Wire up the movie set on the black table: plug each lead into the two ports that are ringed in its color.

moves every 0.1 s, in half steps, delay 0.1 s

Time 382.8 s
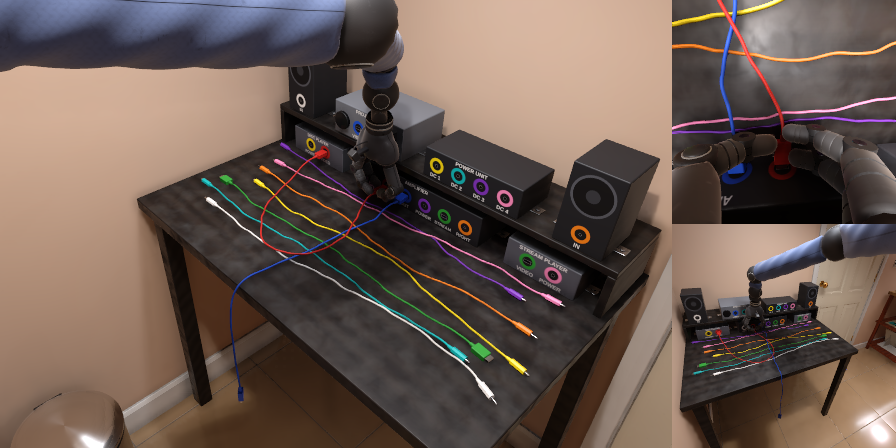C536 R526684532502600509439493579009t500480659i515507661m485516659e504550427

hold
R504498501
R504498501
R506498502
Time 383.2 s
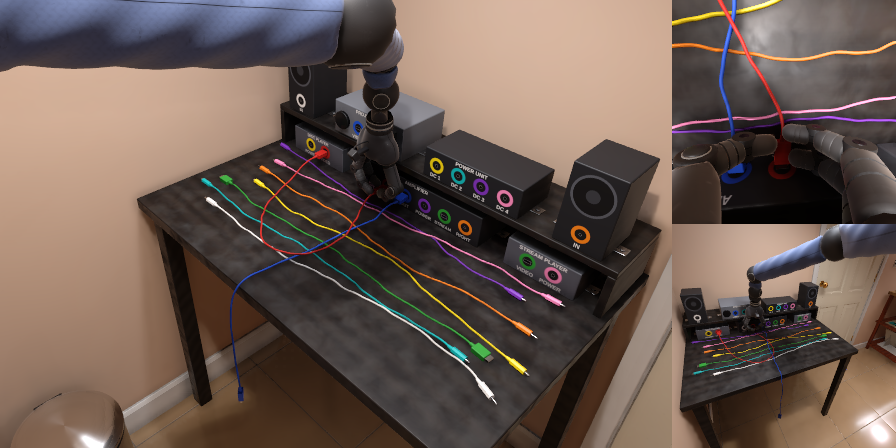C536 R526684532502600509439494579009t500480659i515507661m485516659e503551427

R508496503
hold
hold
hold
hold
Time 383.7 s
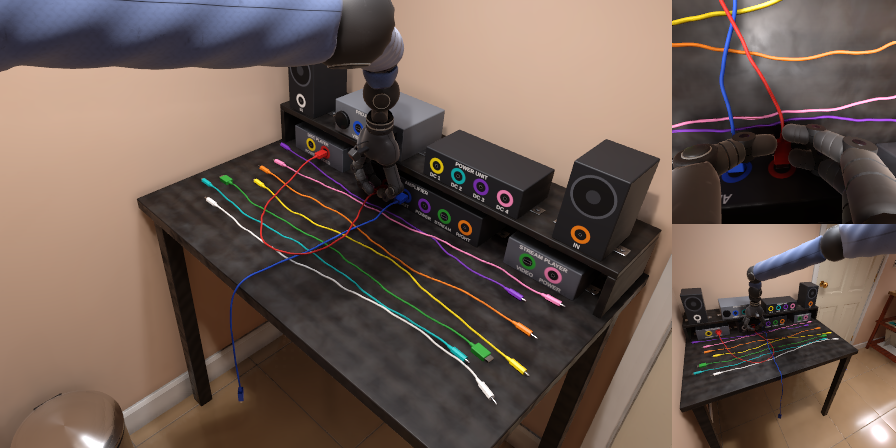C536 R526684533501600509439493579009t500480659i515507661m485516659e503551427

hold
R508496503499500502500
hold
R508496506498498499500
R511496506498498499500e483504528
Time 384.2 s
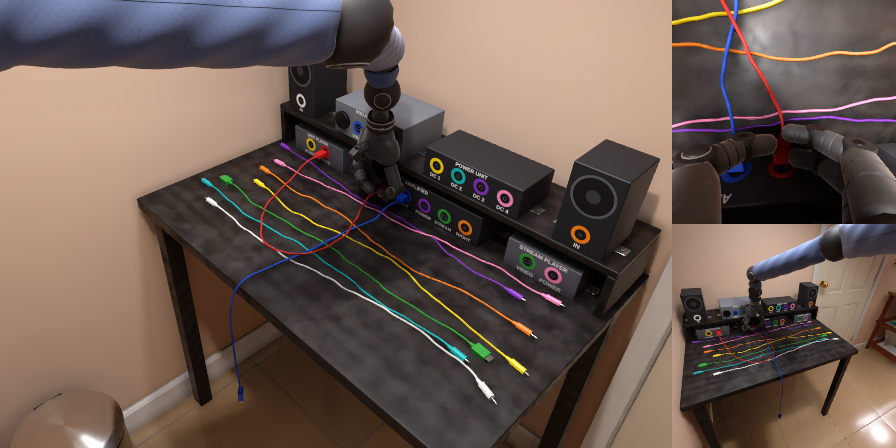C536 R526684533501600509438494579009t500480659i515507661m485516659e503551428

hold
hold
hold
R511496509500500500500t500524484i500480487m500481490
R513496510t500525483i500479486m500480490
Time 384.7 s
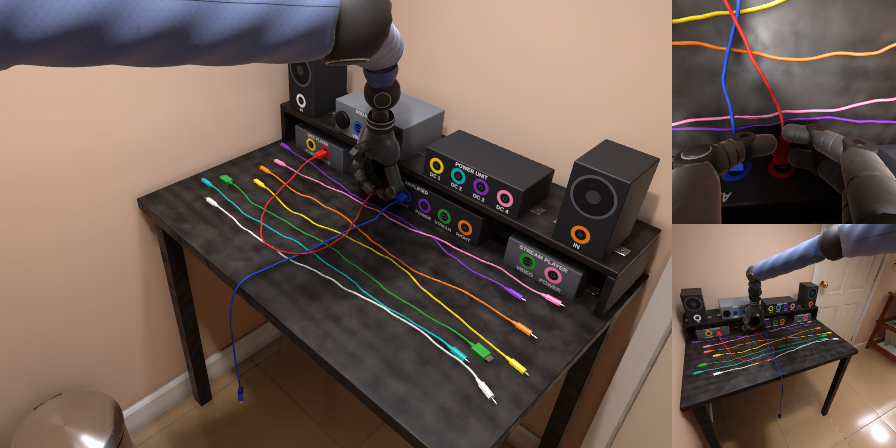C536 R526684533501600508438494578009t500480659i515507661m485516659e503550429

R514496511500498500500
R517496511498496499500t500526482
R518496512
R518496512498500499500
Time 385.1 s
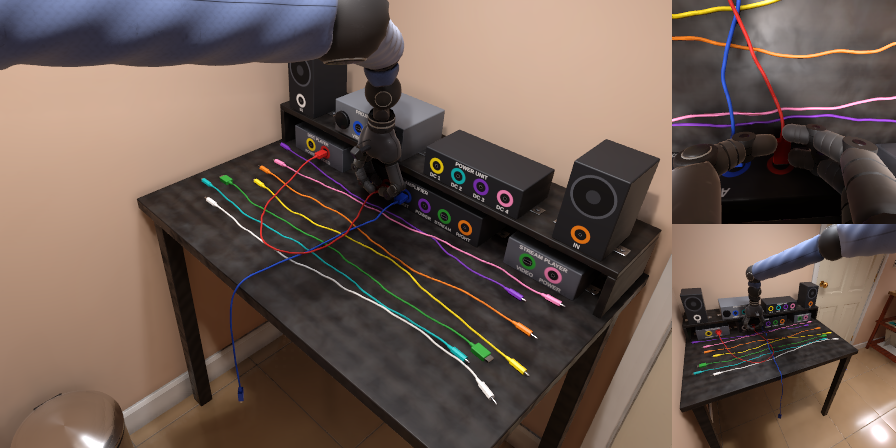C536 R527684533502600508436495577008t500480660i515507661m485515659e501550430

R518498512i500478486m500480489
R519498512
R517498511497502500500
R512498507
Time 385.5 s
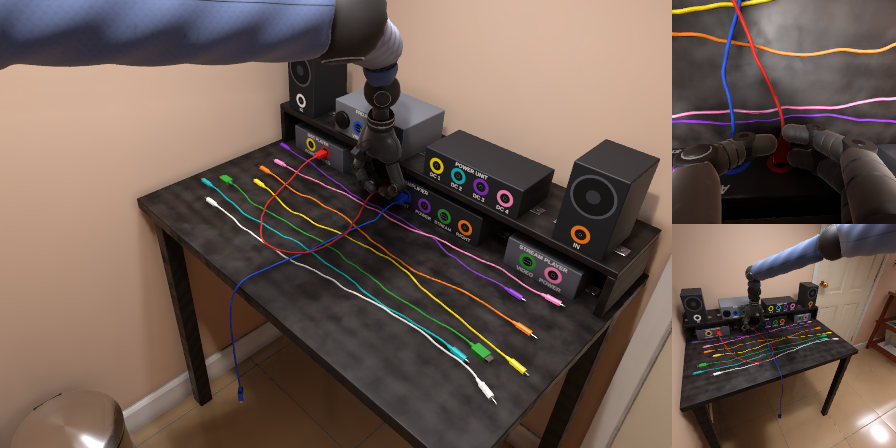C536 R527684534503600509435495576008t500480660i515507661m485515660e501550430

R509498505494502501500
R506498502
R504498501
hold
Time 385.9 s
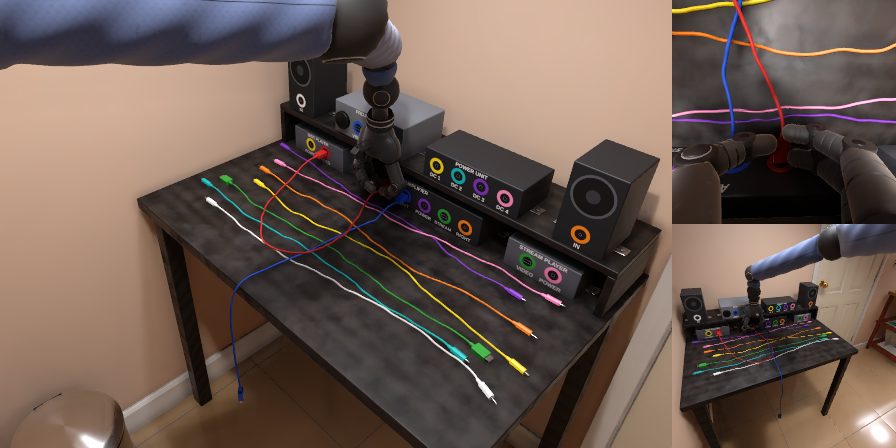C536 R527684534503600508435496576008t500480660i515507661m485515659e502550430

hold
R501496498498502499500
R497496498501500498500
hold
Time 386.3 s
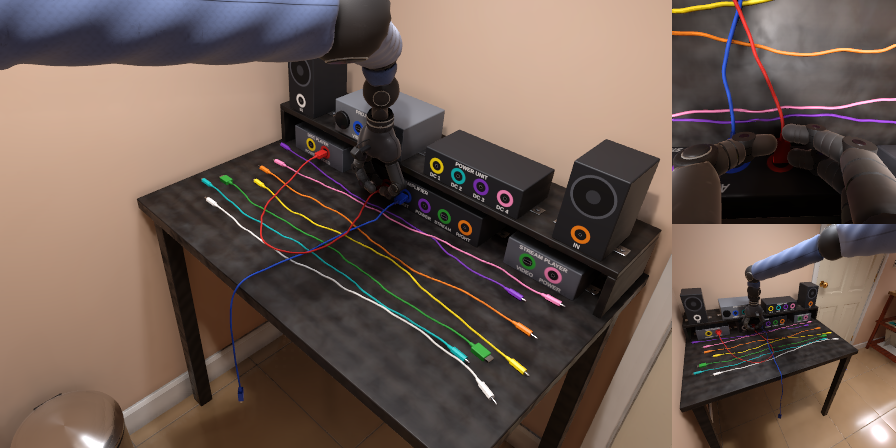C536 R527684534504600509435496575008t500480660i515507661m485515660e503549428

hold
R497494498501500498500
hold
hold
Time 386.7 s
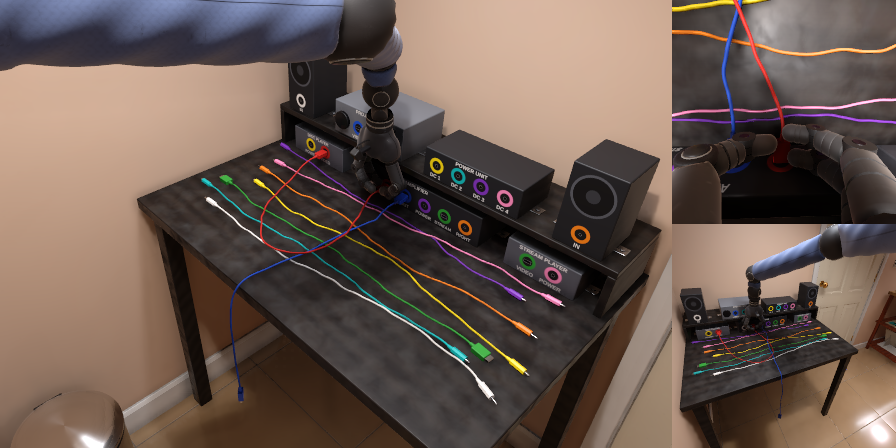C536 R527683533504599510434495575008t500481660i515507661m485515660e504549427

hold
R497494498496502499500t500526482m500479488
R496494499494502498500t500522486i500484489m500484491
R493494499494500498500t500509494i500499495m500495496
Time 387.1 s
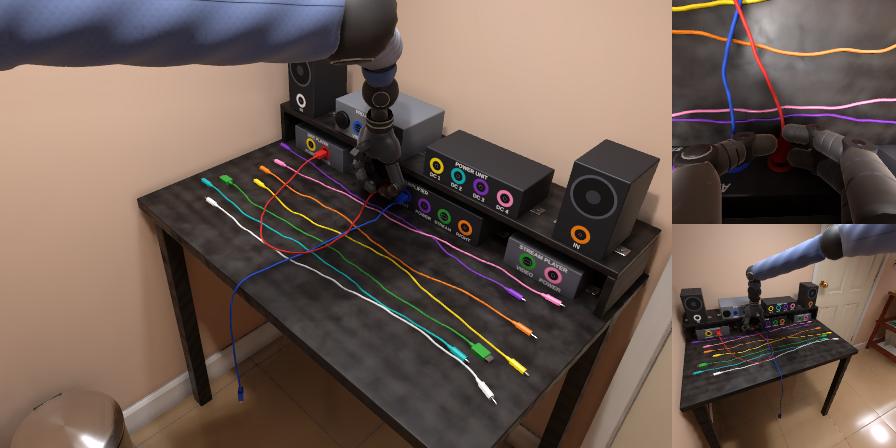C536 R527683533504600509435496576008t500481660i515507661m485515660e503549428

R492490497495500496500t500498499i500513499m500505500
R488474493t500495500i500515499m500507500
R481458485t500494500i500514501m500507501
R469452465500500500500t500496500i500507501
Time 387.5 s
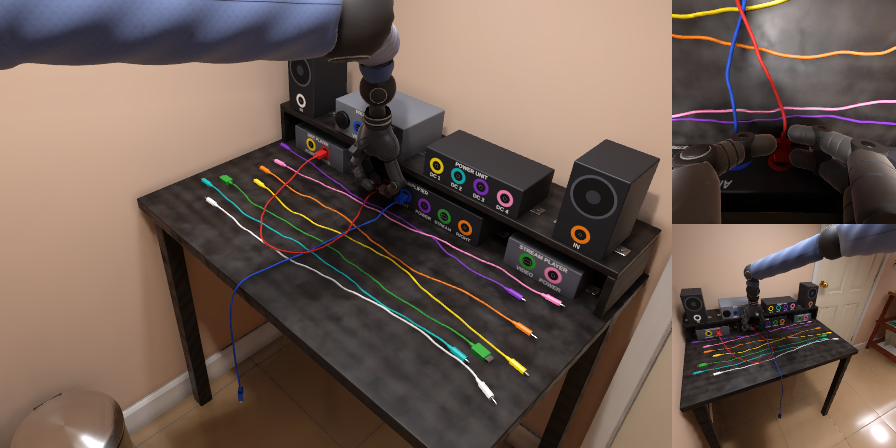C536 R526680533506600506435499576020t500477659i515519659m485520660e504547427

R457454445t500499499i500502500m500501500
R445466428500496500500
R436480419t500501500
R432488415497496500500
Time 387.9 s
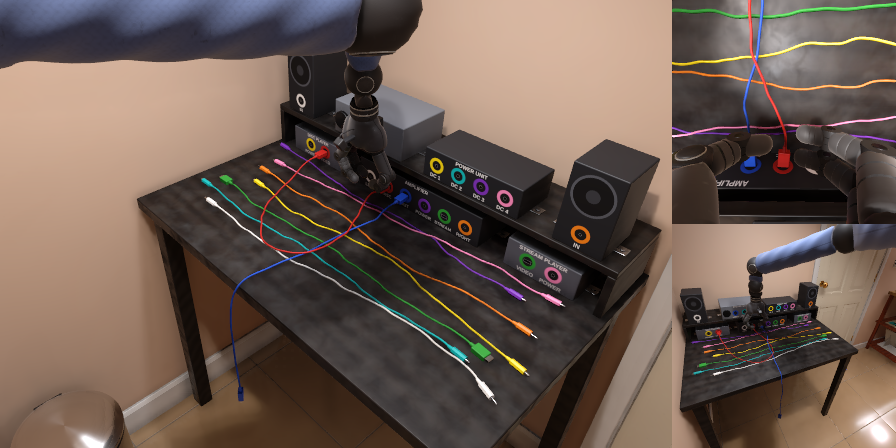C536 R517673523506600507434499575025t500475658i515523660m485523660e510542416

R429492419499496502500
R428496420499496502500
R429498419
R426498419
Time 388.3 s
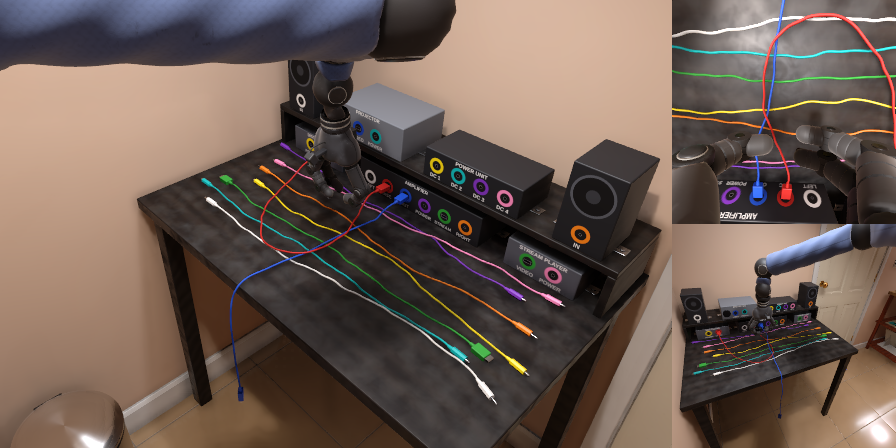C536 R503671505507600507432500573024t500476659i515523660m485523660e516539402

R426500419500500503500
R428504420
R428504420
R425506420500500503500
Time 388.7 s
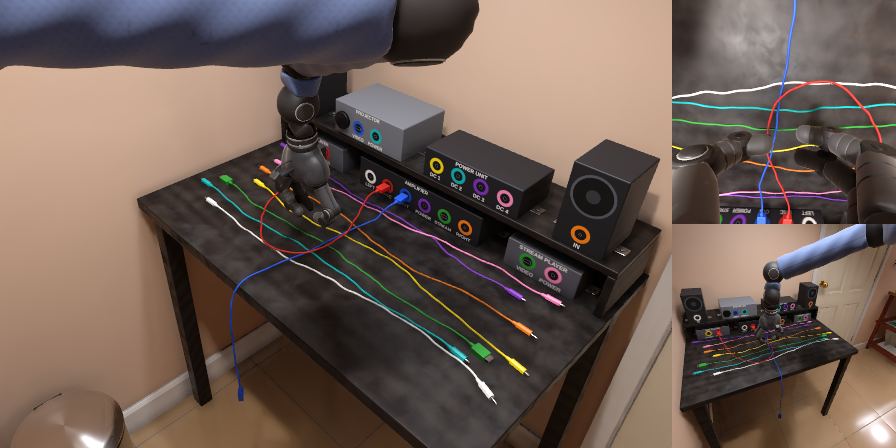C536 R487672487507600507431499573024t500476659i515523660m485523660e519536392

R426506423
R427508422
R427510425
R434510432
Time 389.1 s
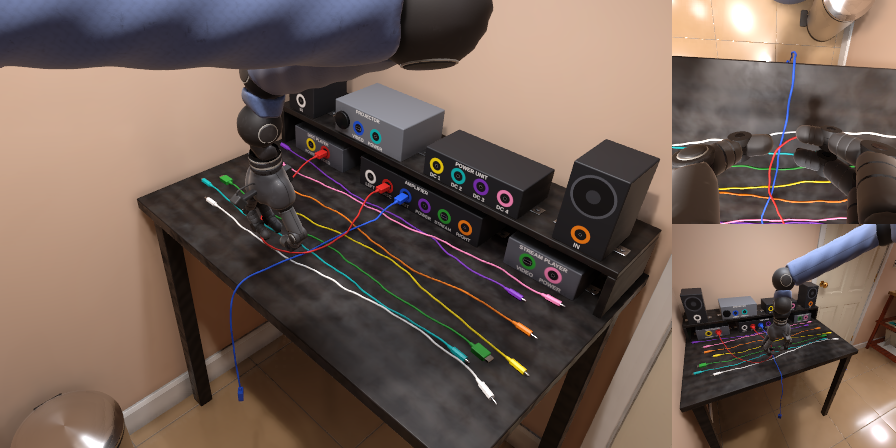C536 R469674468506600508432498573024t500476659i515523660m485523660e521534386

R443508443500500503500
R458506459
R473504473
R486500486
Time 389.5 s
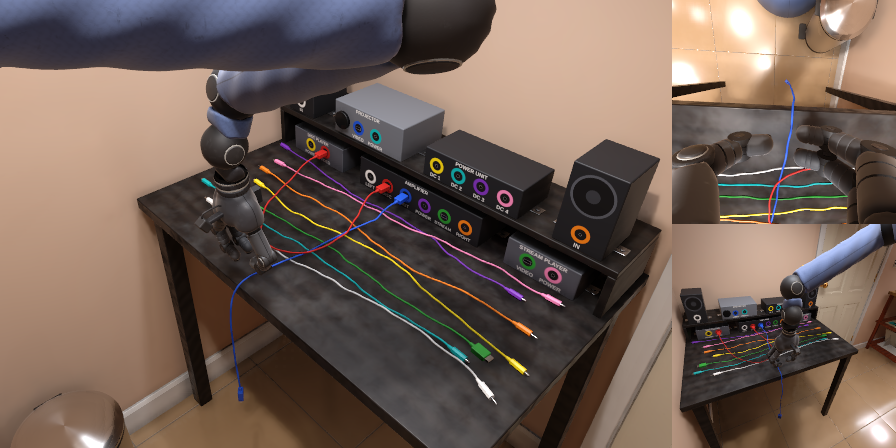C536 R459676458505600508432498573024t500476659i515523660m485523660e521535385

R495498493
hold
hold
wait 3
R498498499
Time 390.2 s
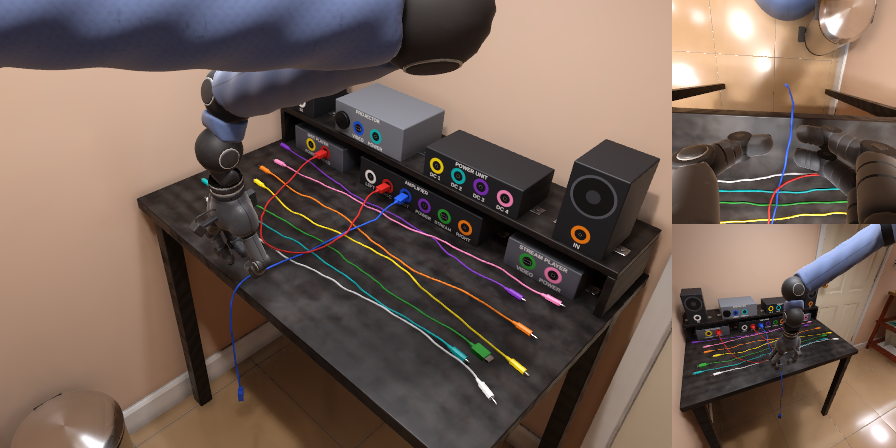C536 R458676457505600508432497573024t500476659i515523660m485523660e521535385

hold
R498498499
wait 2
R498510506
R499526514
R499540517
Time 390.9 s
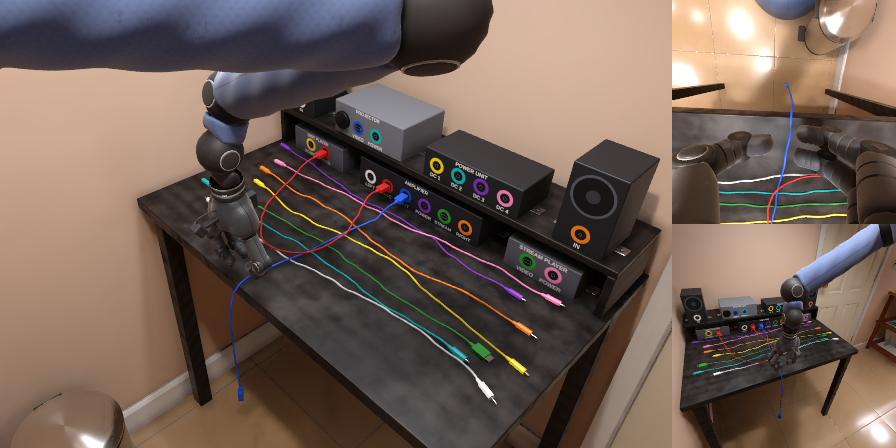C536 R458679458505600508432498573024t500476659i515523660m485523660e521535386

R499546520500502500500e494518531
R500538516e493512528
R501528508
R502520501
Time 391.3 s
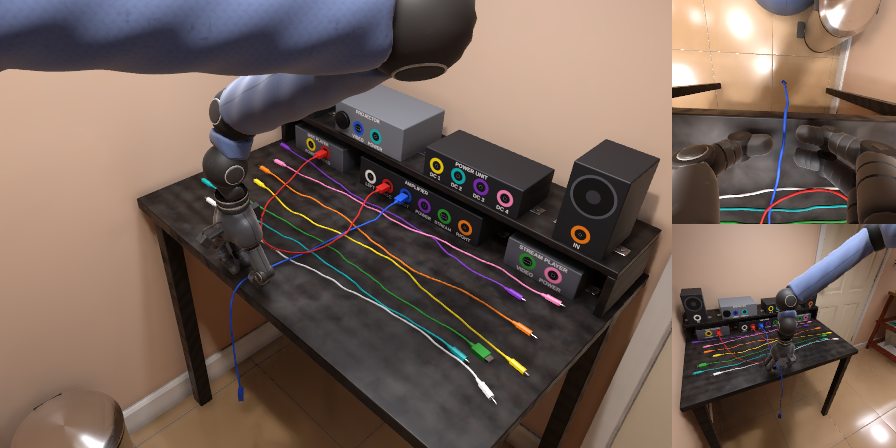C536 R458689462505600507432498573024t500476659i515523660m485523660e519540393

R500514500
hold
hold
hold
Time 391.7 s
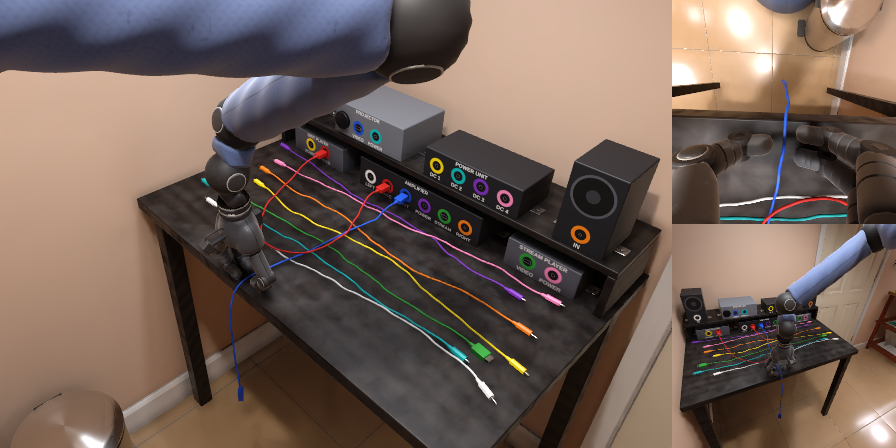C536 R458691462505600507432498573024t500476659i515523660m485523660e518541394

Rt500505500i500496500m500495500
hold
Ri500496501m500495500
Rt500503500i500496500m500495500
Rt500503500i500495500m500495500
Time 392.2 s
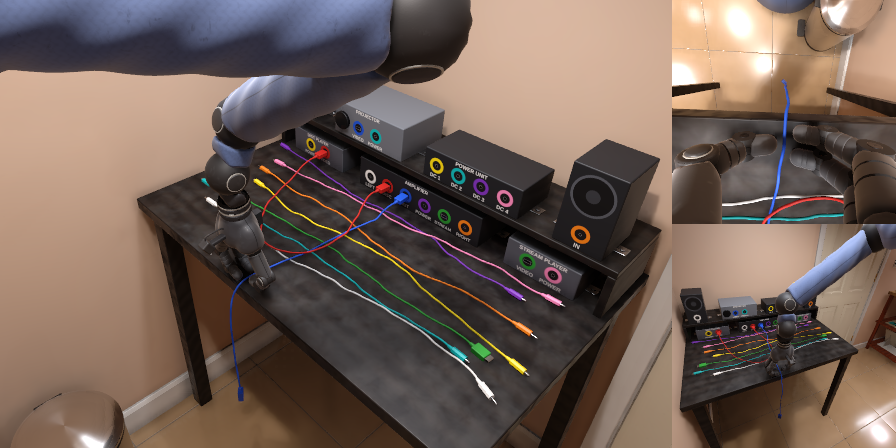C536 R458691462505600508432498573014t500481659i515518660m485517660e518541394

Rt500503500i500495500m500495500
Rt500504500i500495500m500495500
Rt500504500i500495500m500495500
Rt500504500i500495500m500495500
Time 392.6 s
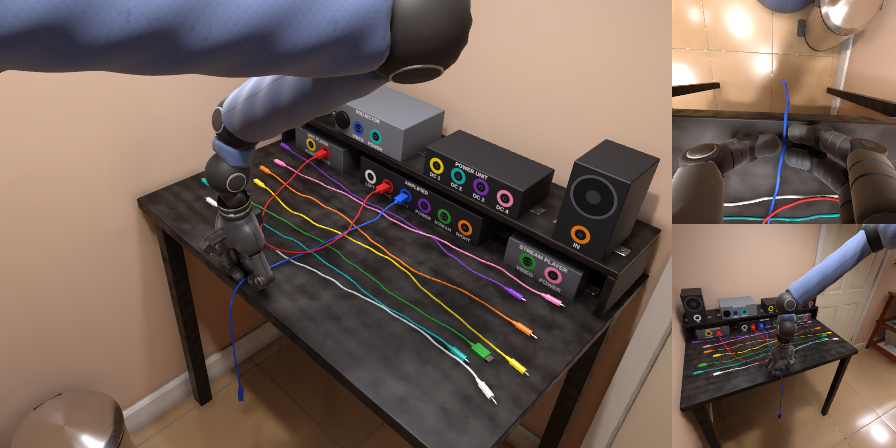C536 R458691462505600508432498573003t500485659i515512660m485511660e518541394

Rt500504500i500495500m500495500
Rt500505500i500495500m500495500
Rt500505499i500494499m500494499
Rt500501499i500494499m500495499
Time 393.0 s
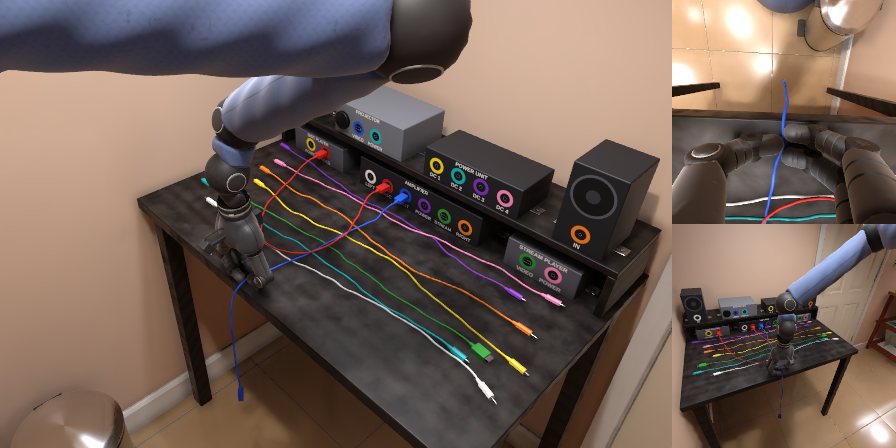C536 R458691462505600508432498573000t500489660i515508661m485507661e518541394

Rt500502498i500498499m500498499
R498494499t500504497i500498498m500497498
R498486499
R498478499
R500474500
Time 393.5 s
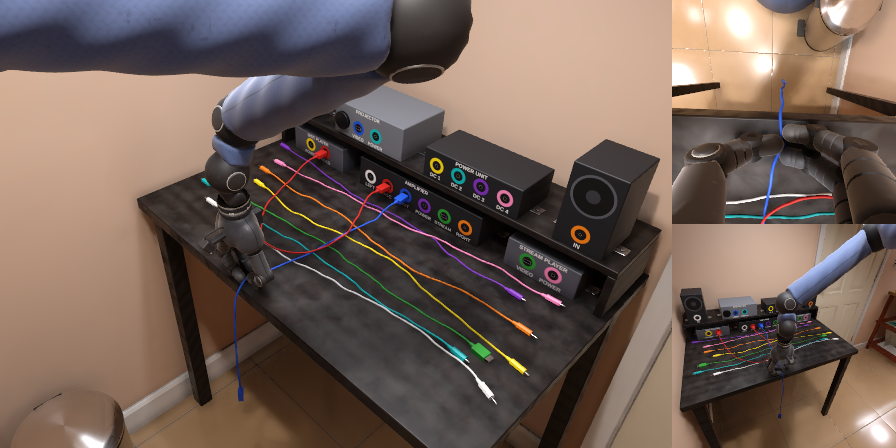C536 R459690462505600508432498573000t500488660i515507661m485506661e519540394

R503474502
R505474507
R503480505
R502490501
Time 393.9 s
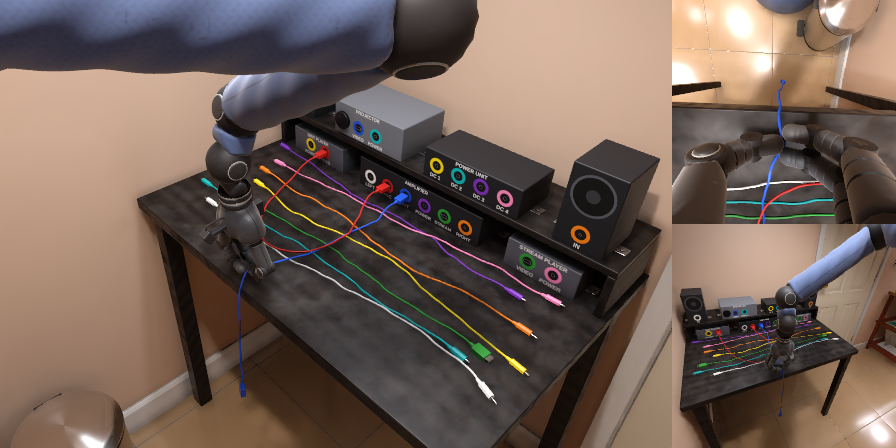C536 R459685463505600508432497573000t500488659i515507660m485506661e519539392

hold
hold
hold
hold
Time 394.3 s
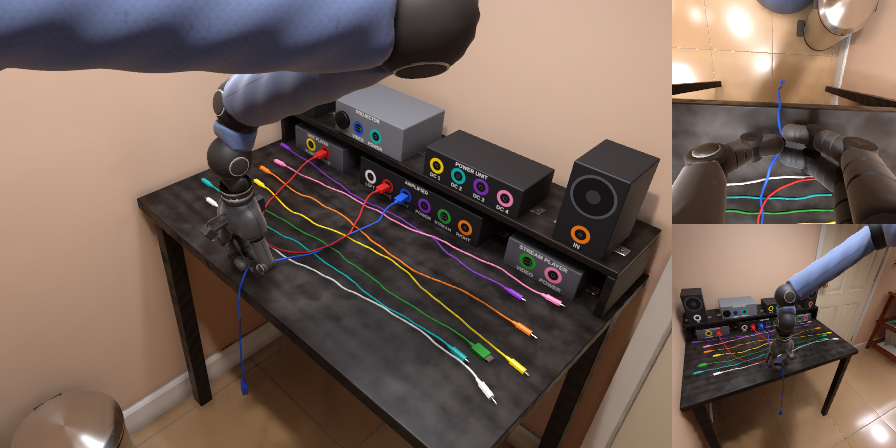C536 R460684464505600508432498573000t500488659i515507660m485506661e519538392

hold
hold
R498494499
R502482501
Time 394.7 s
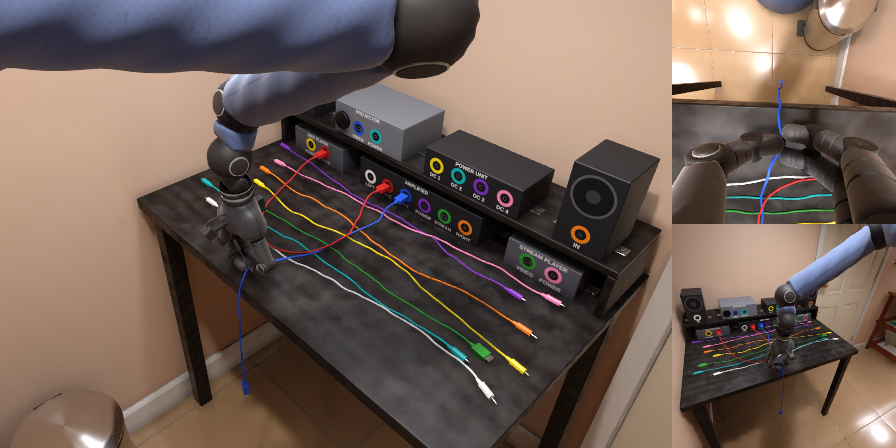C536 R460684464505600508432498573000t500488659i515507660m485506661e519538392

R508466506501500498500
R511450511502498497500
R513438516
R516432518500498497500
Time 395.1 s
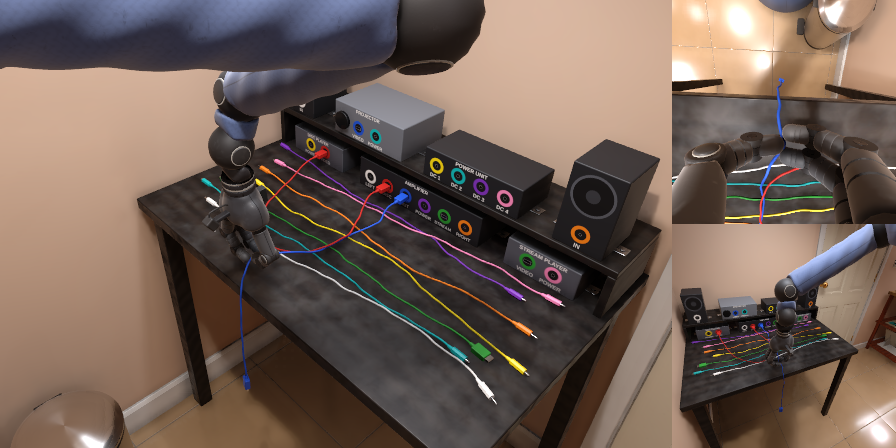C536 R462676466506599509431497573000t500489659i515507660m485506661e520535388

R519430521501498496500
R521430522502500494500
R523428523
R521430525501500496500
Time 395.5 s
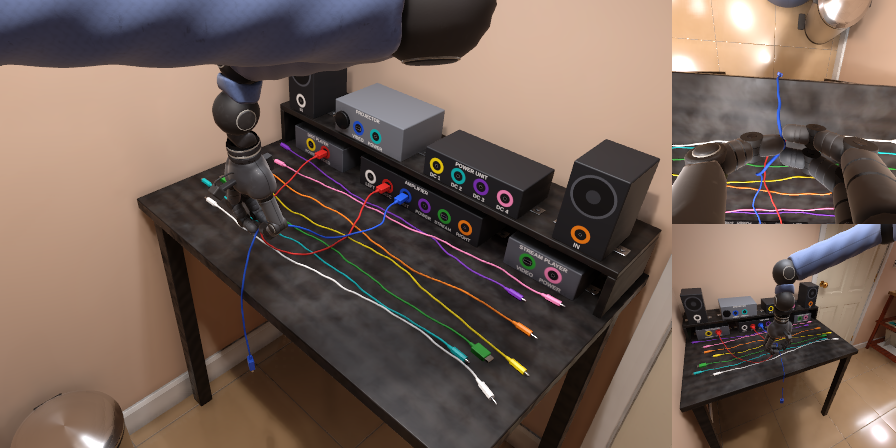C536 R466663470508599510431498572000t500489659i515507660m485506661e521533385

R521432525502500494500
R521432525502500494500
R522430527502500494500
R523432529502500494500
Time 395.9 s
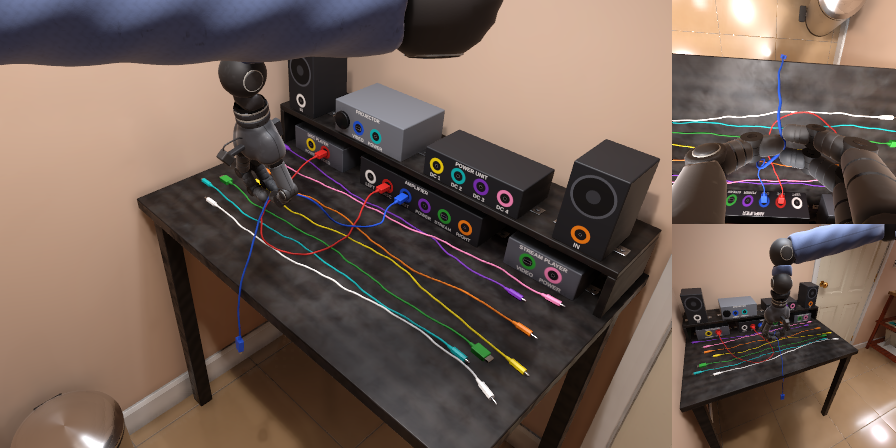C536 R472647477511599512431499572000t500489659i515507660m485506661e522530383

R522436530504500495500
R522440530504500495500
R520444529
R516454528502500497500
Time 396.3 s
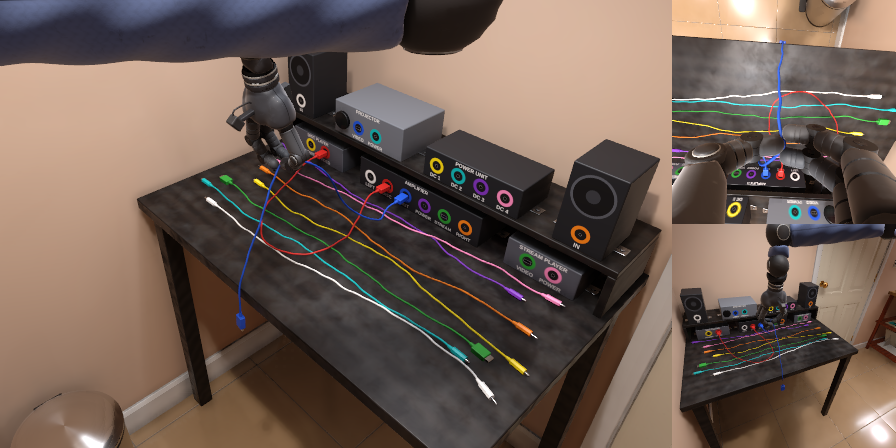C536 R477635483514598514431500572000t500489659i515507660m485506661e522529383

R513464526
R511470521501500496500
R511472521
R506480515
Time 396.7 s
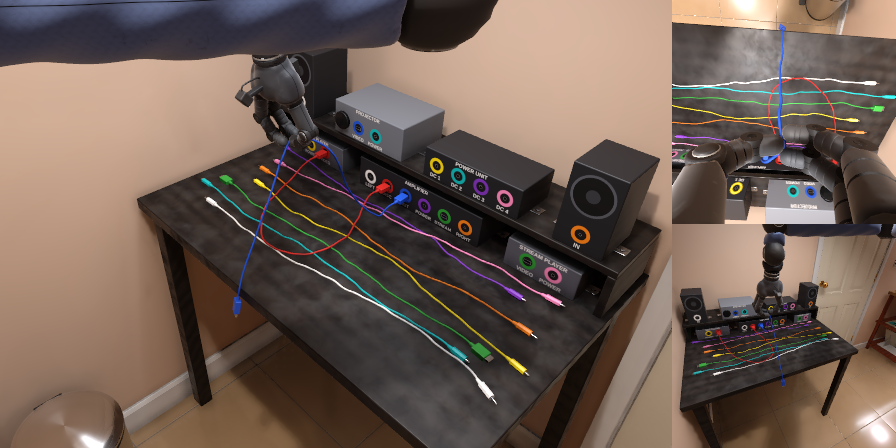C536 R481626490516598515431500572000t500489659i515507660m485506661e521529386

R502488507
R500492503
R500492503503502500500
R500492503
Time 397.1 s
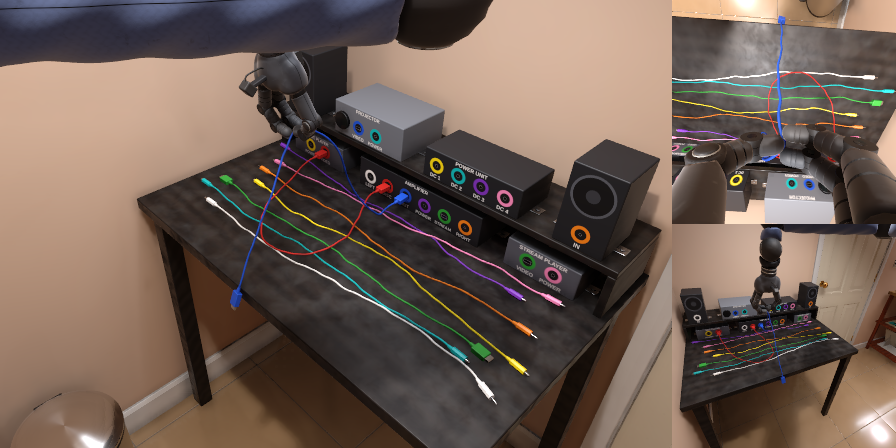C536 R482624492516597515431501572000t500489659i515507660m485506661e521529387

R500492503
R502492504
R502492504
R500492503e500498503
